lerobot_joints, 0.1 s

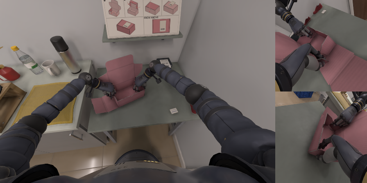R joints 59 11 -64 43 90 -73 -87, 591 -53 44, 6 -5 -100, -28 96 -7, 23, tips 15 28 125, 23 60 124, 6 73 124, -10 42 51, -22 42 51. L joints 42 35 -50 74 84 -66 -67, 546 169 44, 5 0 -100, -10 100 -1, 0, tips 12 -36 124, 23 -49 125, 6 -51 124, -10 -43 56, -22 -42 51. Torso joints 770. Base. Head -3 54. Camera 114 -3 672, 59 -3 -81, -5 -100 0
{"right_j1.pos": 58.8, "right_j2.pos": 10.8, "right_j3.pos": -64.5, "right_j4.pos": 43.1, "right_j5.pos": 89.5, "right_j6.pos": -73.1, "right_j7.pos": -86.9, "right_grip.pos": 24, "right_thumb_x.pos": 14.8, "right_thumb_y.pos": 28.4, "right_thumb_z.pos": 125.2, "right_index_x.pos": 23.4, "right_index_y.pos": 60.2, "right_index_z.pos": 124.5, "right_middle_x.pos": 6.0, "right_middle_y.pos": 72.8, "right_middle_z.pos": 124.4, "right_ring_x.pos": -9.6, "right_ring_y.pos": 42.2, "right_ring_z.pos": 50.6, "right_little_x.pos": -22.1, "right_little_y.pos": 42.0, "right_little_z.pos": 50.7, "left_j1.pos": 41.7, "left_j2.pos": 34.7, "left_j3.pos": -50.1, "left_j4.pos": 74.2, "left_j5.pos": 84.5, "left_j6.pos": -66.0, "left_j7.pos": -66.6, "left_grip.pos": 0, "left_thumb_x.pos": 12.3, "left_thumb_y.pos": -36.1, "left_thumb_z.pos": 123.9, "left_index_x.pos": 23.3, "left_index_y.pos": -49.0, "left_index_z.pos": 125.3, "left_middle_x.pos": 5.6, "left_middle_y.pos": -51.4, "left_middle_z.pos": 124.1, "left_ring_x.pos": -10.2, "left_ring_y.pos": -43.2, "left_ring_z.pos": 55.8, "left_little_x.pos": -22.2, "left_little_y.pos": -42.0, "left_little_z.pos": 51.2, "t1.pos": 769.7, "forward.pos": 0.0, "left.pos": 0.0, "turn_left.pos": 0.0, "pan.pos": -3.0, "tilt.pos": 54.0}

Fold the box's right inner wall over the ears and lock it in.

{"right_j1.pos": 59.1, "right_j2.pos": 6.3, "right_j3.pos": -64.2, "right_j4.pos": 31.1, "right_j5.pos": 90.6, "right_j6.pos": -74.0, "right_j7.pos": -92.8, "right_grip.pos": 10, "right_thumb_x.pos": 15.9, "right_thumb_y.pos": 40.1, "right_thumb_z.pos": 122.2, "right_index_x.pos": 22.8, "right_index_y.pos": 58.8, "right_index_z.pos": 124.3, "right_middle_x.pos": 6.0, "right_middle_y.pos": 73.3, "right_middle_z.pos": 124.4, "right_ring_x.pos": -10.5, "right_ring_y.pos": 42.2, "right_ring_z.pos": 57.1, "right_little_x.pos": -21.2, "right_little_y.pos": 41.3, "right_little_z.pos": 51.7, "left_j1.pos": 42.3, "left_j2.pos": 33.8, "left_j3.pos": -50.2, "left_j4.pos": 72.2, "left_j5.pos": 84.9, "left_j6.pos": -66.6, "left_j7.pos": -67.4, "left_grip.pos": 0, "left_thumb_x.pos": 15.6, "left_thumb_y.pos": -42.9, "left_thumb_z.pos": 122.0, "left_index_x.pos": 22.3, "left_index_y.pos": -46.2, "left_index_z.pos": 124.4, "left_middle_x.pos": 5.6, "left_middle_y.pos": -49.6, "left_middle_z.pos": 123.3, "left_ring_x.pos": -10.2, "left_ring_y.pos": -42.8, "left_ring_z.pos": 56.9, "left_little_x.pos": -21.2, "left_little_y.pos": -41.0, "left_little_z.pos": 52.2, "t1.pos": 768.0, "forward.pos": 0.0, "left.pos": 0.0, "turn_left.pos": 0.0, "pan.pos": -3.1, "tilt.pos": 54.1}
